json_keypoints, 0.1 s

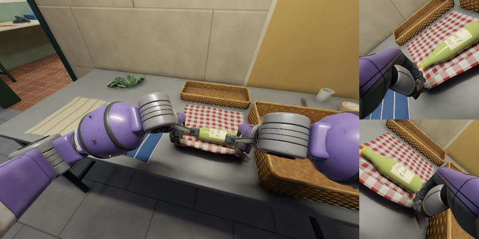R 482 -102 89, 0 -1 -100, 100 0 0, 0, tips 17 45 122, 22 56 126, 6 52 125, -13 48 122. L 482 103 89, 0 0 -100, -100 0 0, 0, tips 16 -50 120, 23 -58 126, 5 -55 125, -12 -51 122. Base. Head 14 43. Camera 181 20 470, 71 18 -68, 25 -97 0
{"right": {"points": [482.1, -101.2, 209.1, 472.0, -102.5, 89.1, 492.0, -102.5, 89.1], "thumb": [16.8, 45.3, 122.0], "index": [21.5, 56.2, 125.9], "middle": [5.9, 51.5, 124.5], "ring": [-12.9, 47.7, 121.8]}, "left": {"points": [482.4, 103.8, 209.3, 472.1, 103.4, 89.4, 492.1, 103.4, 89.3], "thumb": [15.8, -50.1, 120.4], "index": [22.7, -57.6, 126.0], "middle": [5.4, -55.2, 125.0], "ring": [-12.3, -50.7, 121.6]}, "base": [0.0, 0.0, 0.000], "head": [0.251, 0.752]}

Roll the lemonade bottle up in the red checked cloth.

{"right": {"points": [497.5, -101.4, 222.1, 487.5, -102.6, 102.1, 507.5, -102.6, 102.1], "thumb": [20.7, 79.5, 100.6], "index": [19.1, 28.5, 111.8], "middle": [5.2, 41.0, 118.6], "ring": [-12.9, 47.6, 121.8]}, "left": {"points": [497.4, 104.7, 222.3, 487.4, 104.2, 102.4, 507.4, 104.2, 102.3], "thumb": [21.1, -78.6, 101.1], "index": [19.3, -31.7, 113.2], "middle": [5.3, -42.7, 118.6], "ring": [-12.3, -51.3, 121.6]}, "base": [0.1, -0.2, 0.000]}
